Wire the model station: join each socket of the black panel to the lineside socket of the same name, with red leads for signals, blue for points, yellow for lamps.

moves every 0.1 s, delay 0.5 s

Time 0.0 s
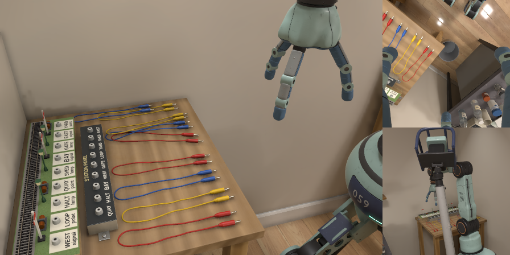C534 R549575384501600500544500410142t500418647i571541647m429541647e627503421

hold
B501499499
B502495498
B504490497
B506485495
B508481493
B510476491
B511472490
B512470489
B514467487
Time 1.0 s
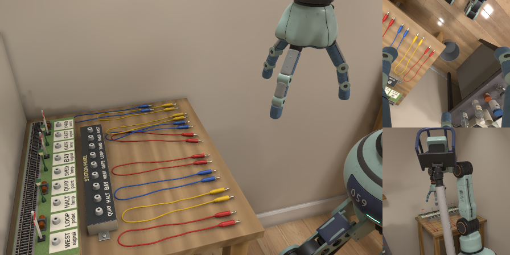C534 R547575386501600500543500410142t500418647i571541647m429541647e625503422

B515465486
B515464486
B515463487
B515463487
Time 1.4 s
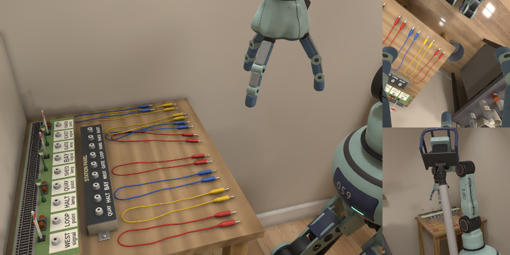C534 R538575396501600500541500409142t500418647i571541647m429541647e617503429

B515464486
B514466487
B513468488
B512471489
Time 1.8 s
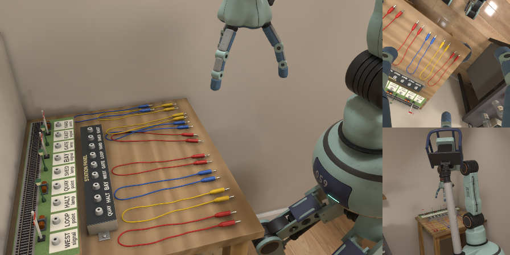C534 R525575410501600500537500407142t500418647i571541647m429541647e605503441

B511473490
B509477492
B508481493
B506487495
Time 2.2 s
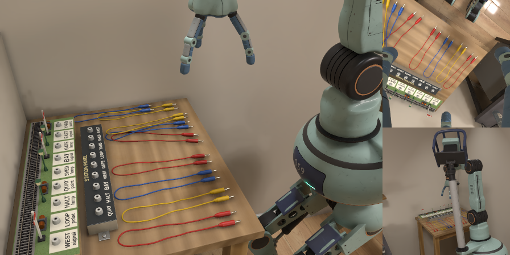C534 R512575426501600500533500406142t500418647i571541647m429541647e593503453

B504491496
hold
hold
hold
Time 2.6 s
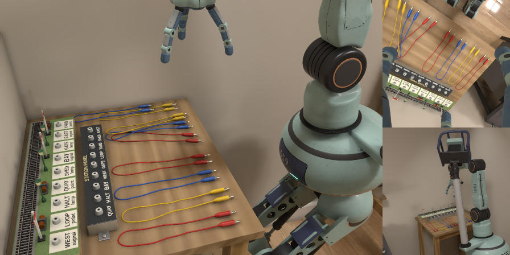C534 R502575439501600500530500405142t500418647i571541647m429541647e585503463

hold
hold
R501509499500508500500t500502500i498499500m502499500
R503518497500515500500t500512500i490494500m510494500
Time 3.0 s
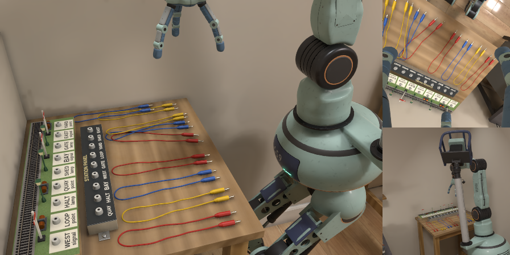C534 R499575443501600500529500404142t500418647i571541647m429541647e581503467

R503521497500517500500i490494500m510494500
R503520497500518500500t500510499i491495499m509495499
R503520497501518500500t500507499i491495499m509495499
R503521497501518500500t500506500i490495500m510495500
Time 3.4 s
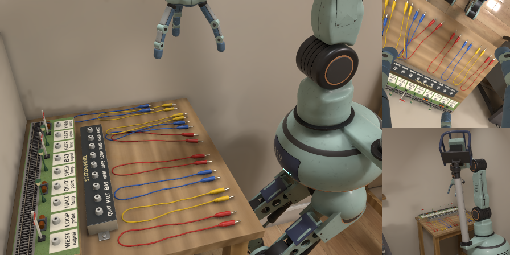C534 R499575443501600500529500404142t500418647i571541647m429541647e582503466

R503520497500517500500t500506500i489494500m511494500
R503520497500517500500t500506500i489494500m511494500
R503520497500518500500t500507500i490494500m510494500
R503520497500518500500t500508500i490494500m510494500
